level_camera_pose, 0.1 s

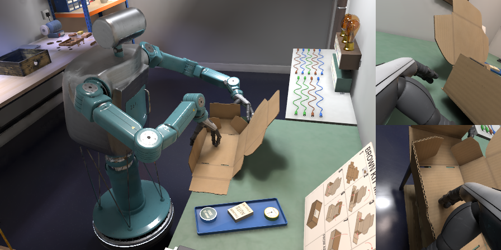R 5 785 1113, -30 94 -14, 86 33 38, 96, tips 16 -8 123, 21 106 124, 4 108 125. L 178 778 1296, -46 47 -75, -84 4 54, 96, tips 15 12 123, 21 -106 124, 4 -107 125. Base. Camera 1582, -4 52 85, 100 8 0
R501696528470594486586533538096t500500500i500500500m500500500 L544695574454547425416504554096t500500500i500500500m500500500 B500500500

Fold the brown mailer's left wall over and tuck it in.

R500699528466593484584538538096t499501500m502502501 L547695572453545424415499552096t500499500m500499500
